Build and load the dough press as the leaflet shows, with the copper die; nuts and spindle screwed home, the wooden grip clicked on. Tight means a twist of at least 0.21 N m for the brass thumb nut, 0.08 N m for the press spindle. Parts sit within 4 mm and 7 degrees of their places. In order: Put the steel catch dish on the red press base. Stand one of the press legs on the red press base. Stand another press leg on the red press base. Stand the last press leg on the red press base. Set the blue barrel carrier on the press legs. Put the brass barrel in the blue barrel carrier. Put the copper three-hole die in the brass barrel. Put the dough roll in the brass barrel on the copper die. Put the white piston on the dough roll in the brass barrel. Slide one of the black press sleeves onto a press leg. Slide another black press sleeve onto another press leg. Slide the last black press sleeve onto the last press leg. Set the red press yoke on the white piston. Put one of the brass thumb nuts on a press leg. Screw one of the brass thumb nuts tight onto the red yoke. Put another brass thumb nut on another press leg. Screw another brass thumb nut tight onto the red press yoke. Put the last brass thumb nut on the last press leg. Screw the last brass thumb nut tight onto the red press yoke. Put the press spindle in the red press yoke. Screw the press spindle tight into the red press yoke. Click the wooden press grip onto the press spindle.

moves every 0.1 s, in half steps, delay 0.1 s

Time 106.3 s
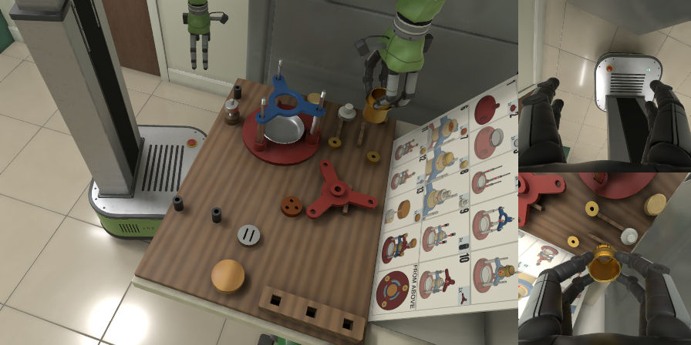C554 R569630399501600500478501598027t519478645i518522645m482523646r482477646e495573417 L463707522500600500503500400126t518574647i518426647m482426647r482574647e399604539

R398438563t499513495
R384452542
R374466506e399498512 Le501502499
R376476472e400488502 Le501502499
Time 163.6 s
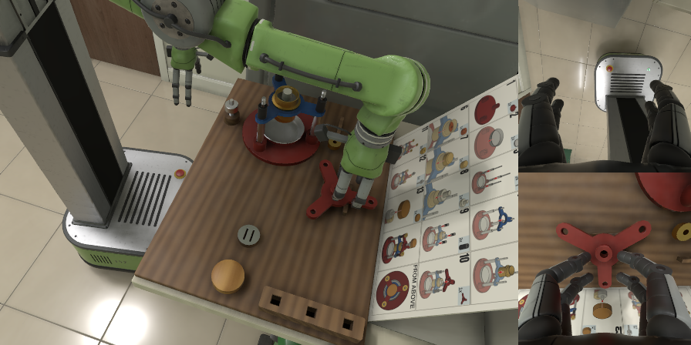C554 R552652352500600500530500595037t518473646i518526646m482526646r482474646e480573375 L457707480500600500489500401126t518574647i518426647m482426647r482574647e396605505

R497512500
Ri500501501
Rt500500501
hold
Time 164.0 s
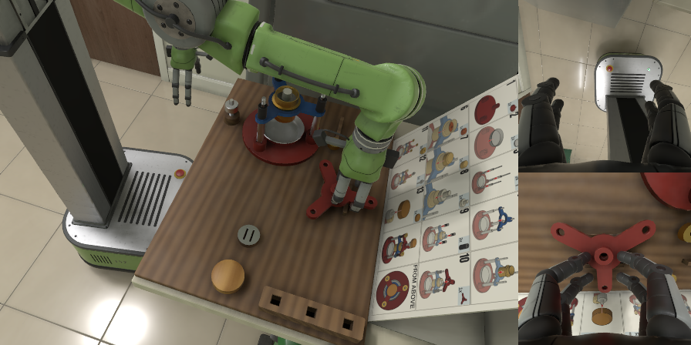C554 R552654353500600500530500595036t518474646i518526646m482526646r482474646e480573374 L457707480500600500489500401126t518574647i518426647m482426647r482574647e396605505

Rt500504501i500496501m500495501r500505501
Rt500510500i500490500m500490500r500510500
Rt500513500i500488500m500489500r500512500
Rt500505498i500494498m500494498r500506498
Rt500513495i500482493m500483493r500517493
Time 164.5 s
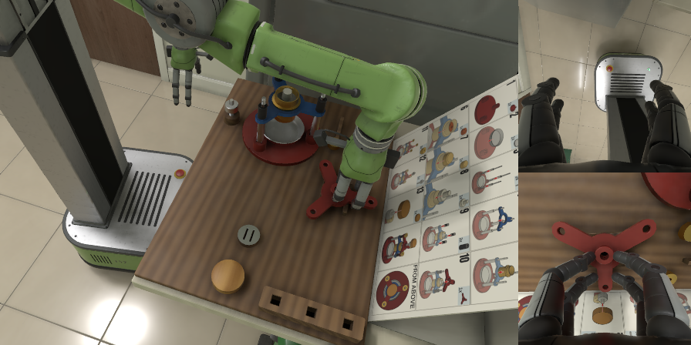C554 R553653352500600500530500595023t519481648i518520647m482517646r482483647e481573374 L457707480500600500489500401126t518574647i518426647m482426647r482574647e396605505

Rt500521489i500470484m500473485r500527485
R496492502t500524488i500467482m500472484r500528484
R494470503t500525489i500466483m500480489r500521489
R492436503t500522491i500470486m500484492r500517492
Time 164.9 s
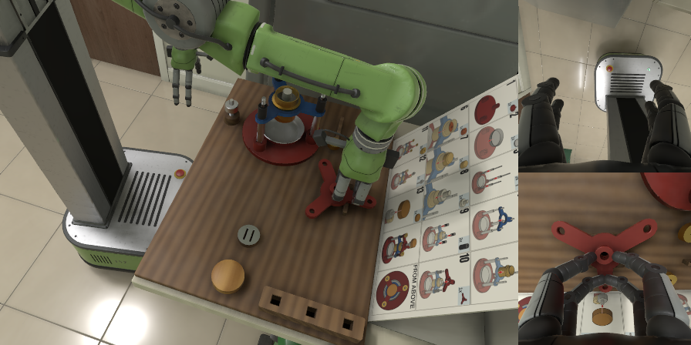C554 R552653352500600500530500595020t519482646i518518645m482505641r482495641e480574374 L457707480500600500489500401126t518574647i518426647m482426647r482574647e396605505

R482404508t500518493i500474489m500488495r500512495
R467388518t500520491i500470486m500484492r500515492
R451386529t500523490i500467484m500481490r500518490
R436400545t500524488i500466482m500480488r500520488
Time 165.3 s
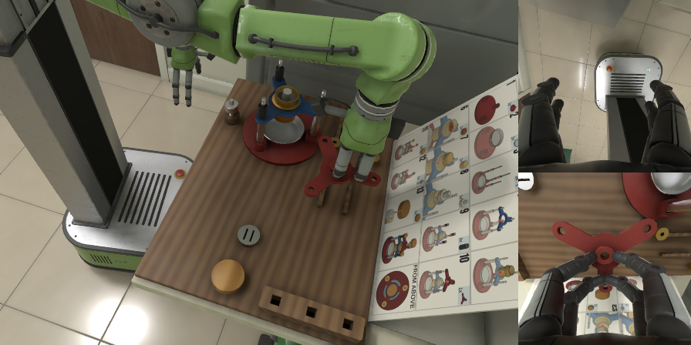C554 R548634355501600500530500595020t519483646i518519646m482506642r482495642e474574377 L457706480500600500489500401126t518574647i518426647m482426647r482574647e395605505

R427416561e443488532 Le501500499
R426436579
R431452594t500524489
R444470607
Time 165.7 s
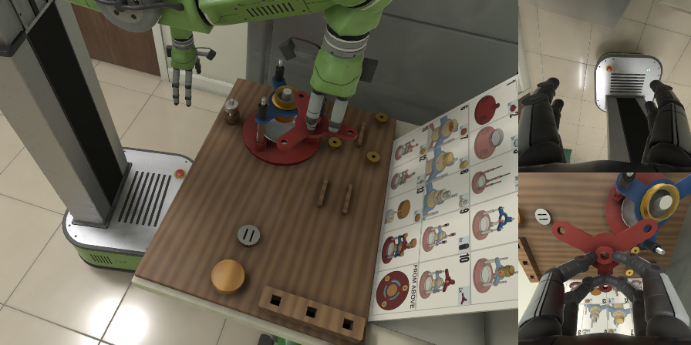C554 R534618368502600499530500595020t519483646i518519646m482505641r482495642e461574383 L457706480500600500489500401126t518574647i518426647m482426647r482574647e396604505

R460482610
R475492600
R488498574
R494500544
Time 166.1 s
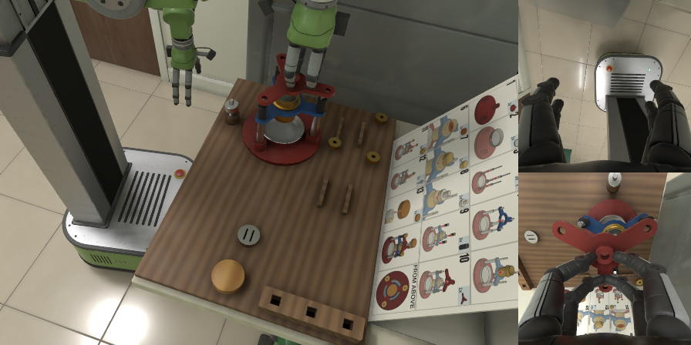C554 R527615389501600499530500596020t519483646i518519646m482505641r482495642e453575392 L457707480500600500489500401126t518574647i518426647m482426647r482574647e396605505

R496498519
hold
hold
R497498500501500501500
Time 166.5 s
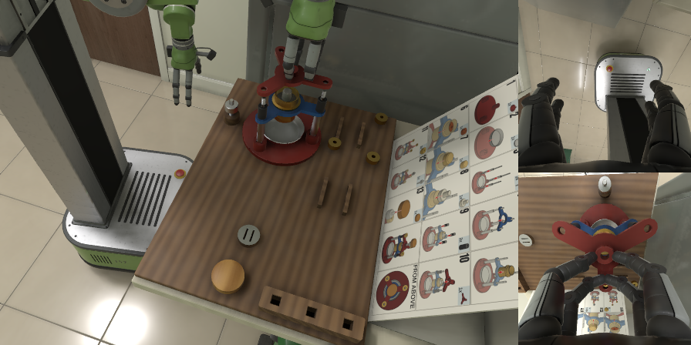C554 R527615393500600500530500595020t519483646i518519646m482505641r482495642e453575394 L457707480500600500489500401126t518574647i518426647m482426647r482574647e396605505

hold
hold
R499508499
R500516497
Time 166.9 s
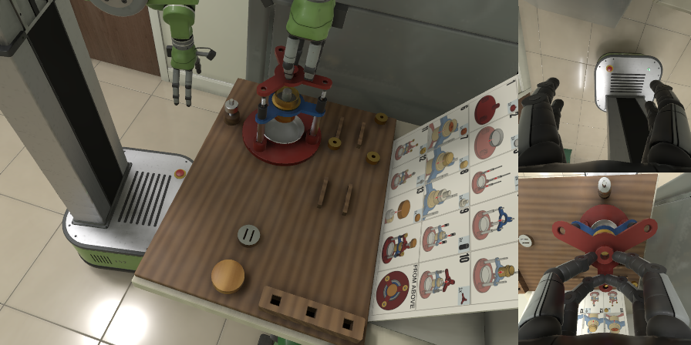C554 R527616393500600500530500596020t519483646i518519646m482505641r482495642e453575394 L457707480500600500489500401126t518574647i518426647m482426647r482574647e396605505

R500520497
R499516499
R497516500
R497514500
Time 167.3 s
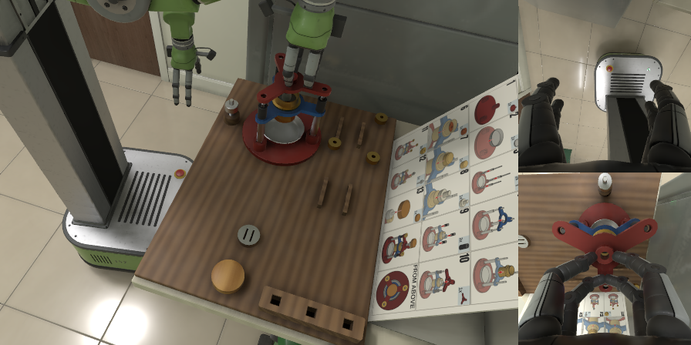C554 R527620392500600500530500595020t519483646i518519646m482505641r482495642e453578394 L457707480500600500489500401126t518574647i518426647m482426647r482574647e396605505

R499516501
R497518500
R497512500
hold
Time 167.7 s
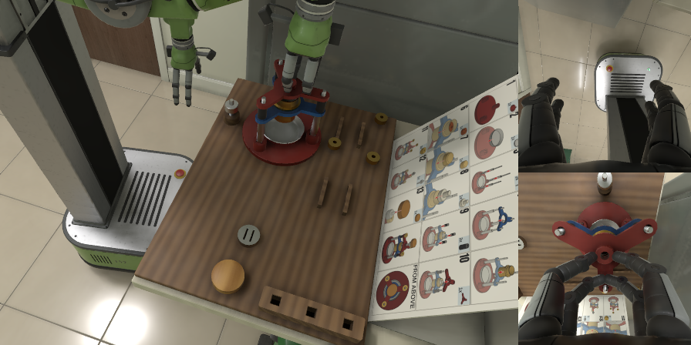C554 R527624392500600500530500596020t519483646i518519646m482505641r482495642e453580394 L457707480500600500489500401126t518574647i518426647m482426647r482574647e396605505

hold
R497500500t500518492i500473488m500485492r500515492
Rt500506498i500490497m500495498r500505498
Rt500499500i500501500m500501500r500499500
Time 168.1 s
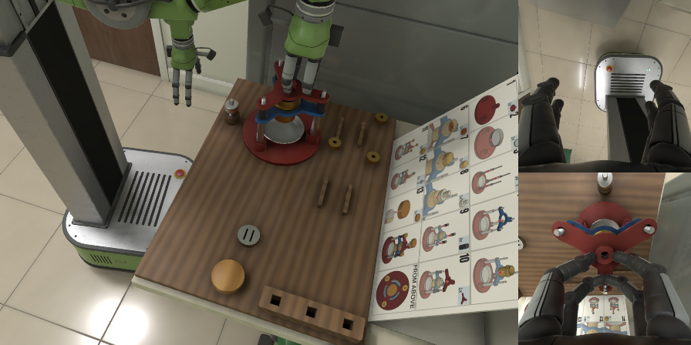C554 R527624392500600500530500595020t519483646i518519646m482505642r482495642e452580394 L457707480500600500489500401126t518574647i518426647m482426647r482574647e396605505

R497498500t500499500i500501500m500501500r500499500
R497496500t500498500i500501500m500501500r500499500
R499490499t500498500i500501500m500502500r500498500
R501472499t500495500i500505500m500508501r500492501
R507450498499506499500t500492500i500509500m500515503r500484503
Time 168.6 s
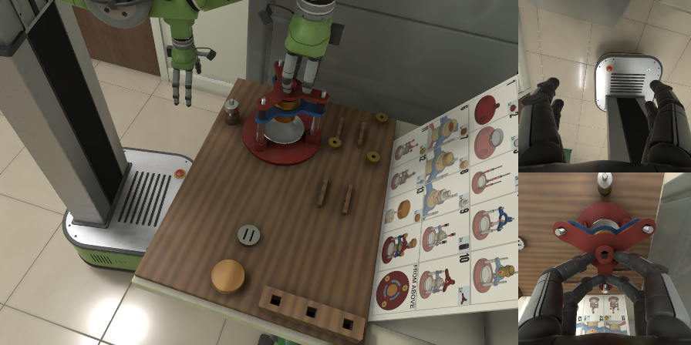C554 R527623392500600500530500595026t519479646i518521646m482508642r482492642e453580394 L457707480500600500489500401126t518574647i518426647m482426647r482574647e396605505

R531436490500526500500t500494500i500507500m500516503r500483503
R557438480500550500500i500503500m500513503r500487503e562442492 Le499500499
R585466470500570500500t500499500m500508502r500492502e583454487 Le500500500
R598504465500578500500r500496501e590482485 Le501500499
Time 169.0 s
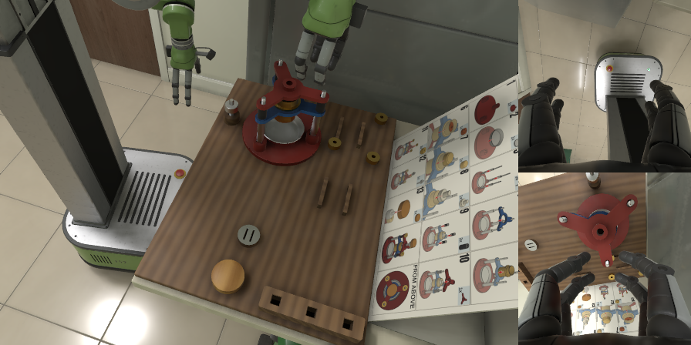C554 R535611390500600500552500586040t519473646i518528646m482524646r482475646e460572393 L457706480500600500489500401126t518574647i518426647m482426647r482574647e396605505

R588548467500570497500e577512485 Le500498500
R567578475500554497500m500501500
R535580486500532497500m500501500
R513562495500516494500
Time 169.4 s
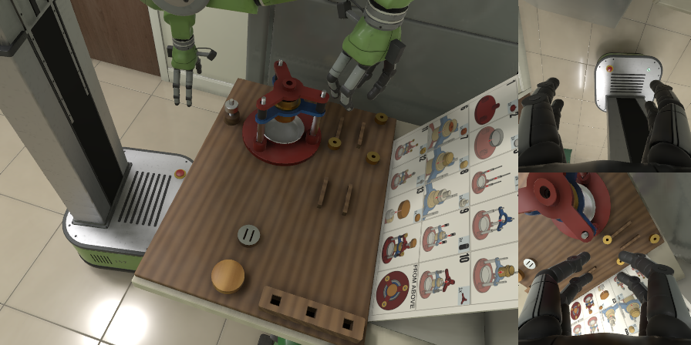C554 R553624383498600500585502553040t519472646i518528646m482527646r482473647e478572389 L457707480500600500489500401126t518574647i518426647m482426647r482574647e396604505

R499534499
hold
hold
R500502500
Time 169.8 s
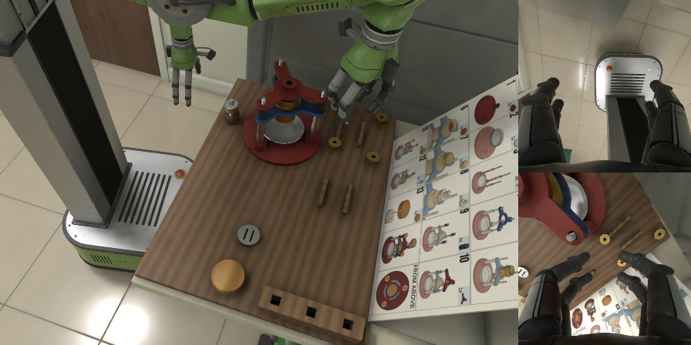C554 R553628383500600500586500551040t519472646i518528646m482528646r482473647e476575389 L457706480500600500489500401126t518574647i518426647m482426647r482574647e396604505

hold
hold
R497520500
R497544500
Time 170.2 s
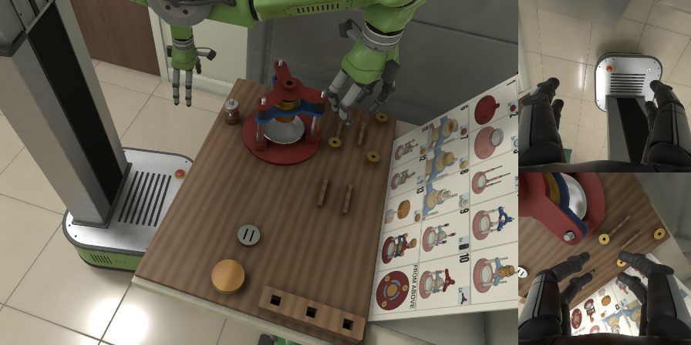C554 R554630383500600500586500551040t519472646i518528646m482528646r482473647e477575389 L457707480500600500489500401126t518574647i518426647m482426647r482574647e396604505

R497566500
R497574500500500500500
R497578500
R499574501
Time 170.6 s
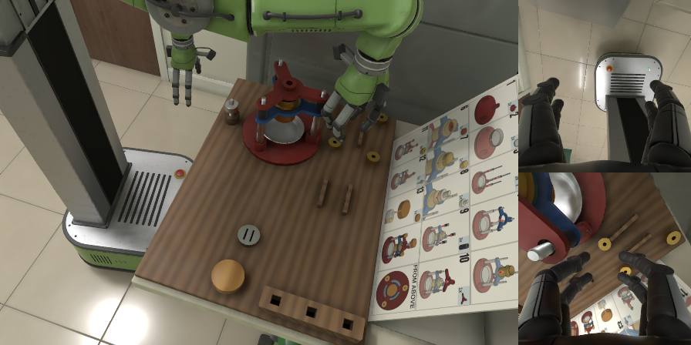C554 R553643383500600500586500551040t519472646i518528646m482528646r482472647e476579389 L457707480500600500489500401126t518574647i518426647m482426647r482574647e396604505

R500560500
R497546500
R497536500
R497530500
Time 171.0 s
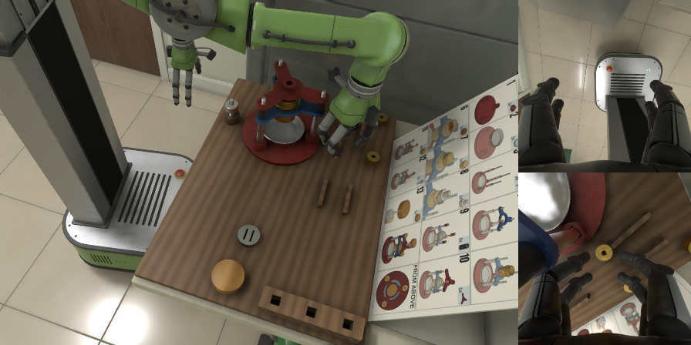C554 R553655383499600500586500551040t519472646i518528646m482528646r482472647e477581389 L457707480500600500489500401126t518574647i518426647m482426647r482574647e396604505

R500516500
R497506500
hold
R497498500
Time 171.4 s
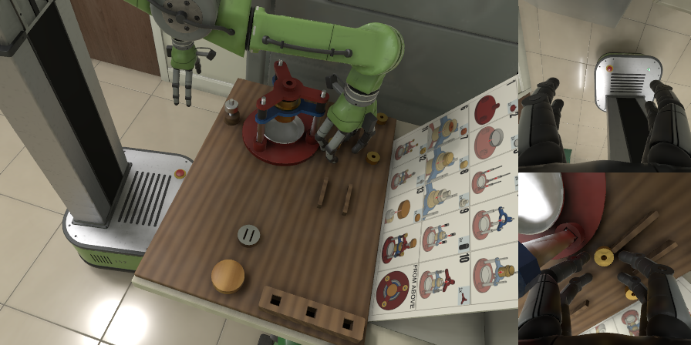C554 R553658383500600500586500551040t519472646i518528646m482528646r482472647e478581389 L457707480500600500489500401126t518574647i518426647m482426647r482574647e396604505

Rt500503500i500498500m500497500r500503500
Rt500508500i500492500m500492500r500508500
Rt500506500i500495500m500495500r500505500
Rt500508498i500488497m500489497r500512497
Rt500501500i500499500m500499500r500502500
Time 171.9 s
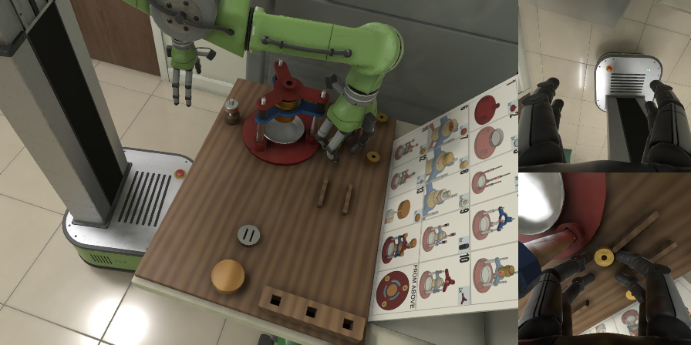C554 R553658383500600500586500551028t519478646i518523646m482522646r482478647e478581389 L457707480500600500489500401126t518574647i518426647m482426647r482574647e396604505

Rt500504501i500500501m500496501r500504501
Rt500499501i500502501
Rt500505498i500493498m500494498r500507498
Rt500515493i500477491m500479490r500521490
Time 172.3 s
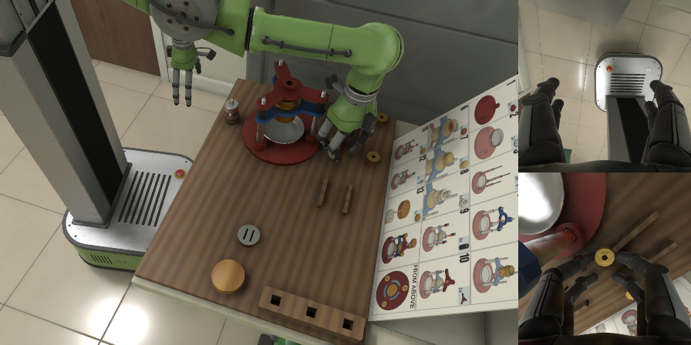C554 R553658383500600500586500551026t519480647i518522647m482519647r482482647e477581389 L457707480500600500489500401126t518574647i518426647m482426647r482574647e396604505

Rt500524489i500466483m500469483r500531482
R497494500t500521490i500469485m500476487r500524486
R497472500t500522490i500469485m500483491r500517491
R497444500t500520492i500471487m500485493r500516493
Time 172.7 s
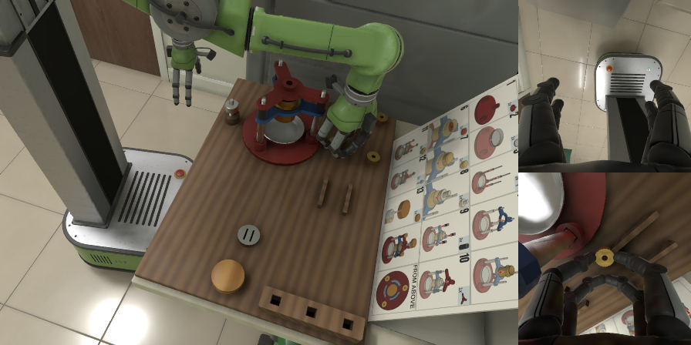C554 R553658383500600500586500551021t519482646i518519646m482506641r482495641e477581389 L457707480500600500489500401126t518574647i518426647m482426647r482574647e396604505

R500410500t500519492m500486493r500515493
R497388500i500472488m500487494r500514493
R497374500500498500500t500517493i500474489m500488494r500512494
R496378502500492503500t500516494i500476490m500489495r500511495
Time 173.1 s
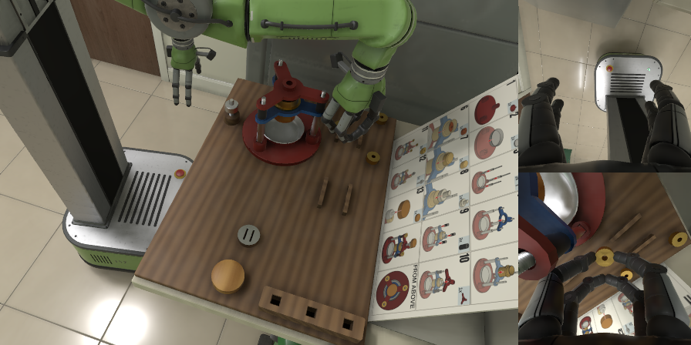C554 R553642383501600500586499551021t519482646i518519646m482506642r482495642e476580389 L457707480500600500489500401126t518574647i518426647m482426647r482574647e396604505

R492388506500472503500i500477491m500490496r500510495
R485402510500452503500t500515494i500478491m500491496r500509495
R478424515499430501500i500479492m500492496r500508496
R472440518499416501500t500514495i500480493m500493497r500507497e485458508 Le499500501
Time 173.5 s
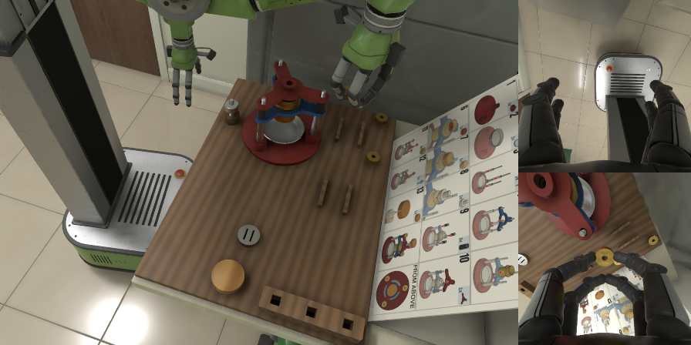C554 R551617384501600500571499570022t519482646i518519646m482506642r482495642e475571390 L457707480500600500489500401126t518574647i518426647m482426647r482574647e396604505

R470458518500406503500t500513495r500506497e479462508 Le500502500
R468468517500402503500i500481493m500494497e476468508 Le501502501
R470478518500402503500t500512496m500494498r500505498e475474509 Le501502499
R468482520499402501500i500482494m500495498
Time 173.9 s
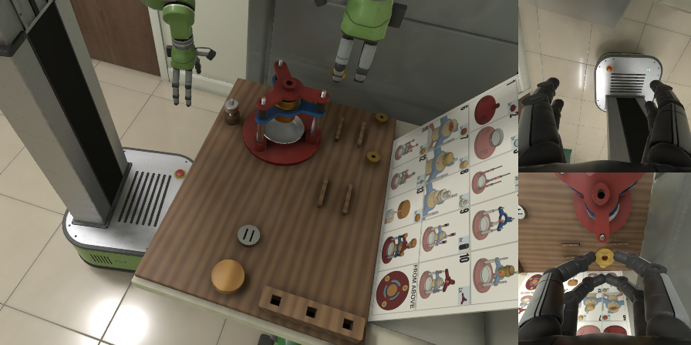C554 R546609388501600500512500599022t519482646i518520646m482507642r482495642e470565392 L457707480500600500489500401126t518574647i518426647m482426647r482574647e396605505

R468488520499402501500t500511496i500483494m500496498r500504498
R468492520501400501500i500484494m500496498
R468496520501400501500t500510497i500485495m500497499r500503499
R468498520500400500500i500486495m500498499r500502499
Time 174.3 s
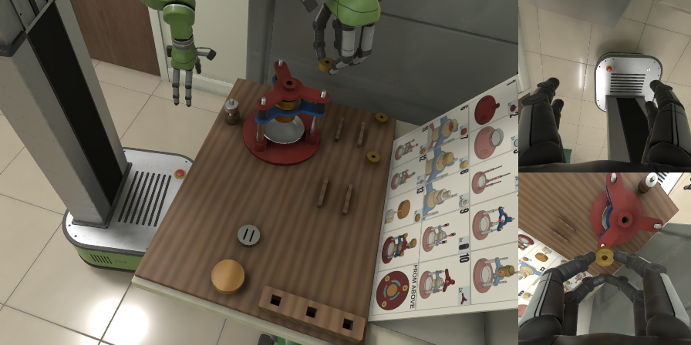C554 R540607392501600500452500588022t519481646i518520646m482507642r482494642e465562393 L457707480500600500489500401126t518574647i518426647m482426647r482574647e396605505

R470502518499402501500
R470502518499402501500t500509496i500487495m500499499r500501499e475498507
R468504520500402500500t500508497i500488496m500499500e478516506 Le500500500
R468506520500402500500i500489496m500500501r500499500e478524506
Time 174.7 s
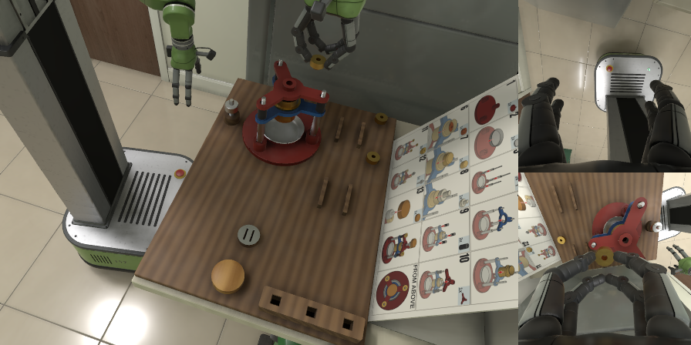C554 R534608396500600500406500535023t519481647i518520646m482507643r482494643e459561395 L457707480500600500489500401126t518574647i518426647m482426647r482574647e396605505

R468508517499402501500t500509497i500487496m500499500r500501500e479526505 Le500500500
R468510517500400503500t500510496i500486495m500497498r500503499e479522505
R468510520501400501500m500497498e477522504 Le500498500
R468512520500402500500e476518505
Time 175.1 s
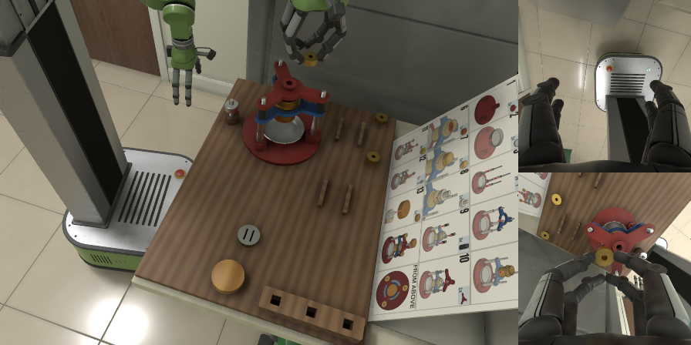C554 R528609400500600500406500466023t519481647i518520646m482507643r482493643e454566396 L457706480500600500489500401126t518574647i518426647m482426647r482574647e395605505

R470512518500402500500e475516504
R468512520500402500500e476518505 Le500500500
R468512520500400500500t500511496i500484494m500496498r500504498e476518505
R470514518500402500500e475518504 Le500498500
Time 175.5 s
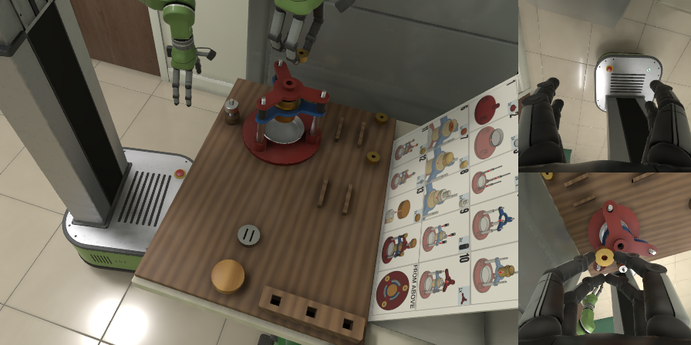C554 R521612405501600500458500409022t519481646i518520646m482507643r482494643e447571397 L457706480500600500489500401126t518574647i518426647m482426647r482574647e396605505

R470516518500404500500e476512502
R471514517501412501500e476508502
R478512512500430503500e483508501
R485508508500452500500e490506502
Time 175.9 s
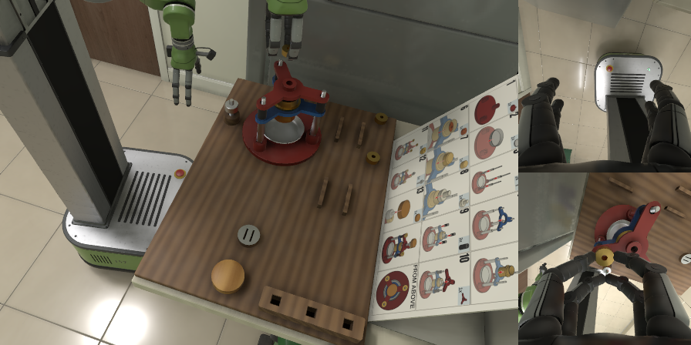C554 R516615408500600500516500401022t519481646i518520646m482507642r482494642e442573398 L457707480500600500489500401126t518574647i518426647m482426647r482574647e396605505

R490504505500476500500e493502502
R496500502500492500500e497500500
hold
hold
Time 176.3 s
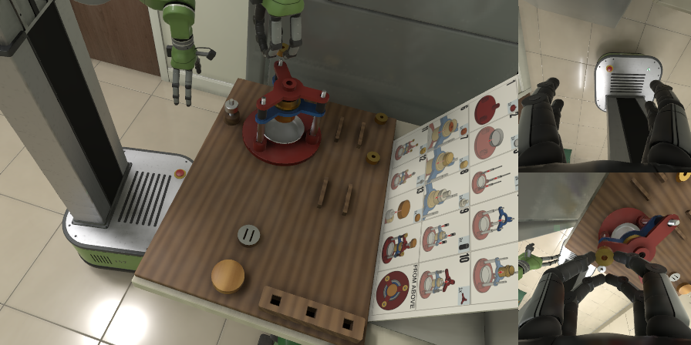C554 R514616409500600500538500408022t519481646i518520646m482507642r482494642e441574398 L457707480500600500489500401126t518574647i518426647m482426647r482574647e396605505

R497506500500508500500
R496514502500512500500
R496518502500510500500
R497516500
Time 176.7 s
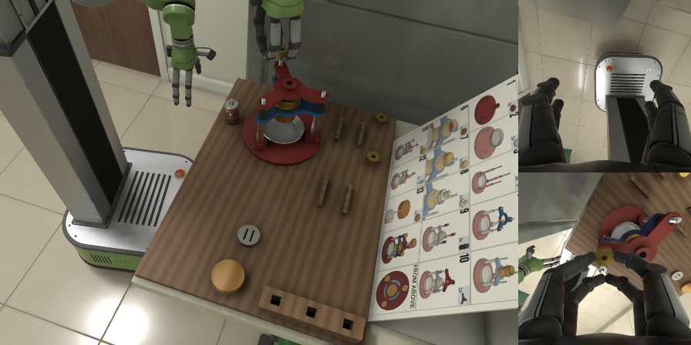C554 R514618409500600500534500406022t519481646i518520646m482507642r482494642e441575398 L457707480500600500489500401126t518574647i518426647m482426647r482574647e396605505

R497516500
R500514500
R500508500
hold
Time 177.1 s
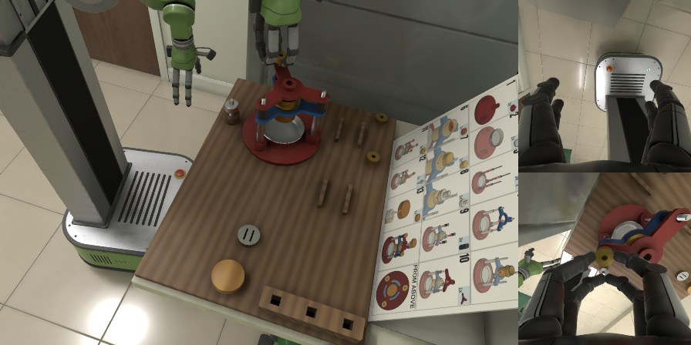C554 R514622409500600500532500405022t519481646i518520646m482507642r482494642e440577398 L457707480500600500489500401126t518574647i518426647m482426647r482574647e396605505

hold
R496500504500532500500
R496502510500568500500
R498500514500598500500
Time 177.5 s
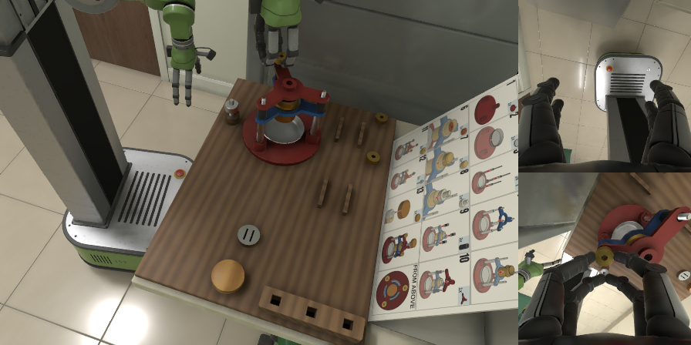C554 R514622410500600500525500403022t518481646i518519646m482507642r482494642e440578398 L457707480500600500489500401126t518574647i518426647m482426647r482574647e396605505

R501500517500614500500
R505500518500622500500e510508507
R509500517500624500500e512500505
R510500512500624500500e513498504
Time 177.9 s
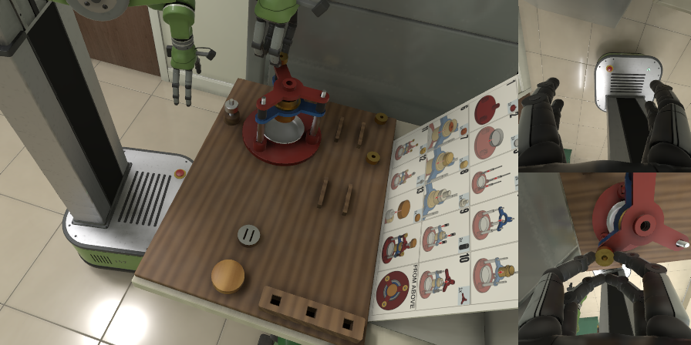C554 R515622413500600500441500419022t518481646i518519646m482507642r482494642e443581400 L457706480500600500489500401126t518574647i518426647m482426647r482574647e396605505

R513500509500624500500e517504505 Le499500501
R516500507500624500500e517502502
R517500502501624499500e517500502
R517500497501624499500e517502502 Le500500500
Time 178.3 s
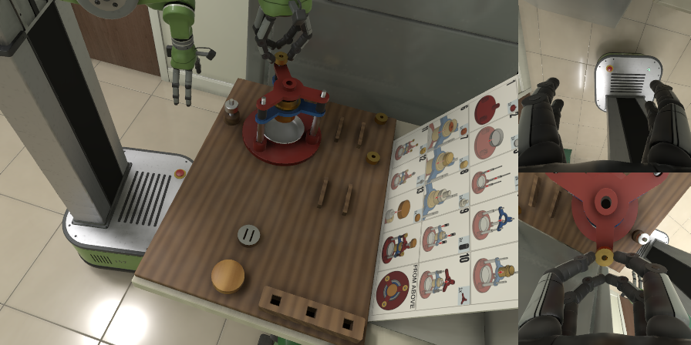C554 R518622415500600500401500484022t518481646i518519646m482507642r482494642e446581400 L457707480500600500489500401126t518574647i518426647m482426647r482574647e396605505

R515498492500624500500e517502499
R514498491500624500500e515502498
R512500487500626500500e511502497
R508498483500626500500e507502496 Le499500501
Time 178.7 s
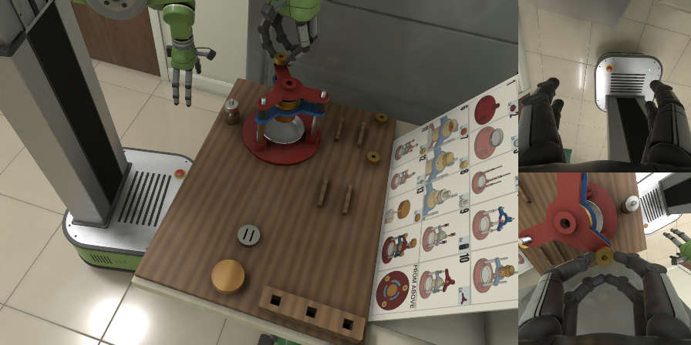C554 R522622414500600500433500574022t518481646i518519646m482507642r482494642e450581400 L457707480500600500489500401126t518574647i518426647m482426647r482574647e395605505

R504498481500626500500e503500494
R501498482500624500500e498500493
R496498480500624500500e494498492
R492498482500624500500e491500492
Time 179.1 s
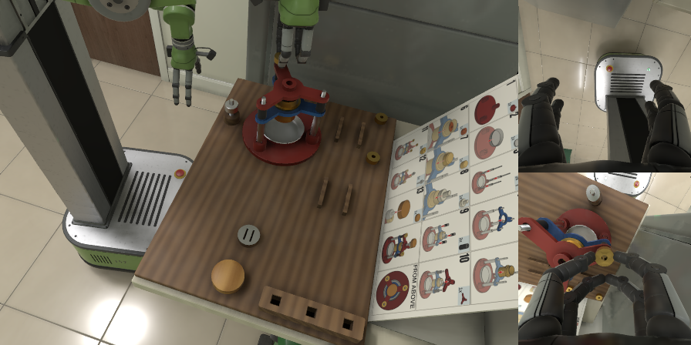C554 R523622411500600500505500600022t518481646i518519646m482507642r482494642e450581399 L457707480500600500489500401126t518574647i518426647m482426647r482574647e396605505

R488498483500624500500e488502495
R484498488500624500500e486502495
R481498491500624500500e484502496
R480498492500624500500e483502498
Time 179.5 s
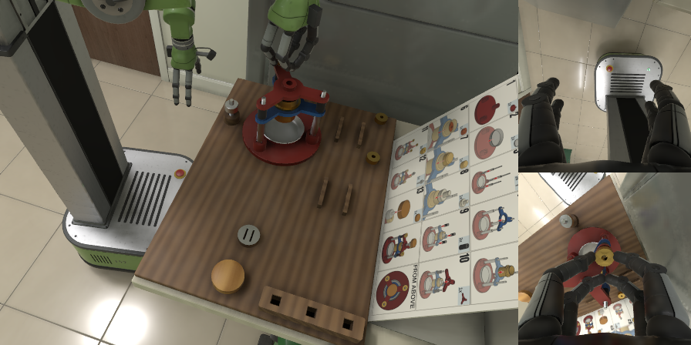C554 R521622407500600500580500560022t518481646i518519646m482507642r482494642e448581398 L457707480500600500489500401126t518574647i518426647m482426647r482574647e396605505

R479498497500624500500e483504498
R479498502500626500500e484510499
R480498506500616500500
R487498505500574500500
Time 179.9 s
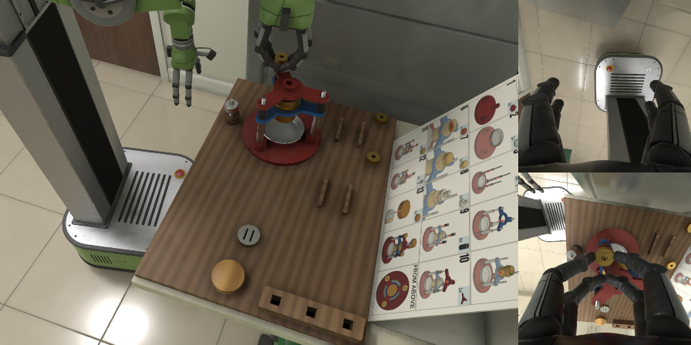C554 R517622406500600500597500475022t518481646i518519646m482507642r482494642e444583398 L457707480500600500489500401126t518574647i518426647m482426647r482574647e396605505

R493498502500530500500
hold
hold
R500498500500494500500t500509497i500488496m500497499r500503499
